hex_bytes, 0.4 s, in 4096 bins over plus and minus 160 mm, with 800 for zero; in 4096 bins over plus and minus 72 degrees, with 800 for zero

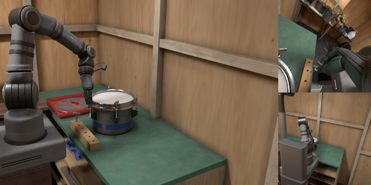R -202 426 1131, 5 100 3, 3 3 -100, 2, tips 13 32 104, 20 47 105, 6 46 105. Base. Camera 618, 1 32 95, 100 -2 0

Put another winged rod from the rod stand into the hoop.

80352C6977B98366F8FFF800800800800800800800800800800800800
